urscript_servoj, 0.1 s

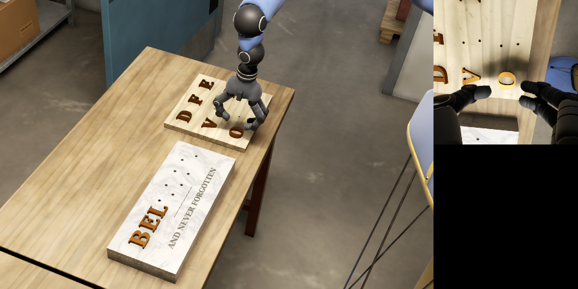R joints 97 62 -121 122 -66 -12 -14, 582 -391 53, 4 0 -100, -94 33 -4, 51, tips 0 -38 161, 15 36 162, -15 36 162. Torso joints 805. Base. Camera 716 916 1182, -4 -73 -69, -100 -2 8
servoj([1.6914, 1.0844, -2.1164, 2.1268, -1.1480, -0.2180, -0.2452])
rq_move(169)
set_thumb([0.000, -0.038, 0.161])
set_index([0.015, 0.036, 0.162])
set_middle([-0.015, 0.036, 0.162])
set_torso([0.805])
set_base([0.000, 0.000, 0.0000])

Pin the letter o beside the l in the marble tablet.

servoj([1.6568, 1.0815, -2.1155, 2.0907, -1.1388, -0.1997, -0.2761])
set_torso([0.809])
set_base([0.000, 0.000, 0.0003])
